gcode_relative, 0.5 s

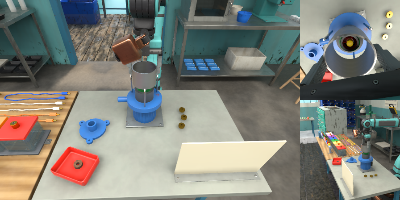R 389 -52 256, 0 0 -100, 0 100 0, 94. Camera 927 -60 582, -75 4 -66, 4 100 2

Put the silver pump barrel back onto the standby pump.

G91 G1 X-0.1 Y0.4 Z-45.6 A0.0 B0.0 C0.0 S84.0
